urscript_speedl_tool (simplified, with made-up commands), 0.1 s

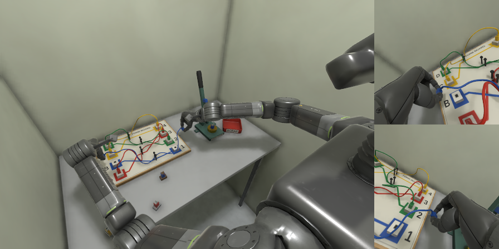R -9 580 687, -26 96 6, -53 -19 83, 1, tips 16 36 124, 16 59 125, 7 45 63, -10 43 56, -22 42 51. L -359 579 497, 5 97 23, 56 16 -82, 1, tips 16 -35 124, 16 -58 125, 7 -45 63, -10 -43 56, -22 -42 51. Base. Camera 674, 1 63 78, 100 -1 0

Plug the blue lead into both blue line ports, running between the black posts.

right: speedl(in_tool([0.066, -0.072, 0.019, 0.04, 0.71, 0.08]), a=5)
right: rq_move(255)
right: set_thumb([0.000, 0.000, 0.000])
right: set_index([0.000, 0.000, 0.000])
right: set_middle([0.000, 0.000, 0.000])
right: set_ring([0.000, 0.000, 0.000])
right: set_little([0.000, 0.000, 0.000])
left: speedl(in_tool([0.011, 0.012, 0.012, -0.18, 0.62, -0.10]), a=5)
left: rq_move(255)
left: set_thumb([0.000, 0.000, 0.000])
left: set_index([0.000, 0.000, 0.000])
left: set_middle([0.000, 0.000, 0.000])
left: set_ring([0.000, 0.000, 0.000])
left: set_little([0.000, 0.000, 0.000])
set_base([0.000, 0.000, 0.00])
